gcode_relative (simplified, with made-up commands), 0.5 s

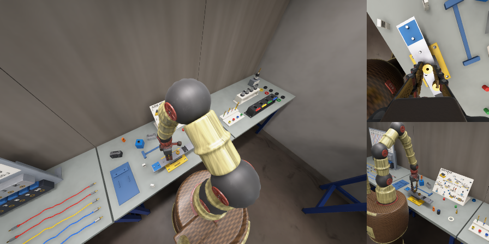R 398 35 972, 0 0 -100, 92 -38 0, 28. Base. Camera 39 150 1822, 52 -35 -78, -55 -84 0

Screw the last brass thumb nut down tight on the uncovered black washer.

G91 G1 X-0.3 Y0.0 Z-0.3 A-0.3 B-0.3 C-61.2 S22.9
